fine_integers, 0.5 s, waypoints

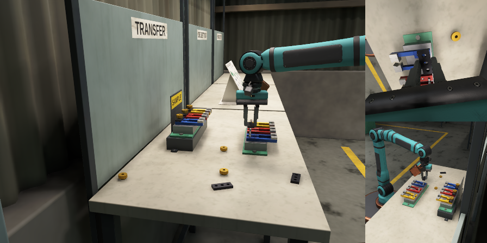R 491 -324 109, 0 1 -100, 97 -25 0, 24. Base. Camera 869 699 406, -11 -96 -26, -99 12 -2
49098,-32449,10931,-24854,-19190,-116,2362,0,0,0

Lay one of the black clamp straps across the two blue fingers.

48521,-34081,8929,-25834,-17829,43,0,2,-5,-1
